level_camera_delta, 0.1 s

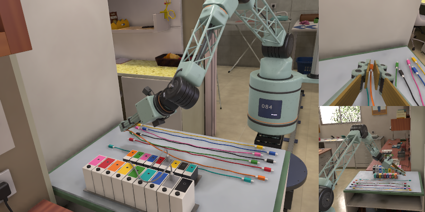R -175 484 999, -68 55 49, 67 19 72, 10. Base. Camera 597, -3 38 93, 100 7 0

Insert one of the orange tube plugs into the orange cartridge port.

R501483497485511495490 B500500500
